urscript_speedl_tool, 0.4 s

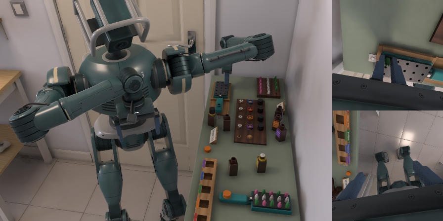R -141 710 799, 0 100 0, -97 0 -23, 110. L 235 904 1378, 0 100 1, -21 1 -98, 15. Base. Camera 952, -5 61 79, 100 7 0

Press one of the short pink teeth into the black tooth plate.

speedl(in_tool([0.000, 0.000, 0.000, 0.00, 0.00, 0.00]), a=5) # right
rq_move(0) # right
speedl(in_tool([0.007, 0.003, -0.058, 0.00, 0.00, 0.00]), a=5) # left
rq_move(220) # left
set_base([0.000, 0.000, 0.000])
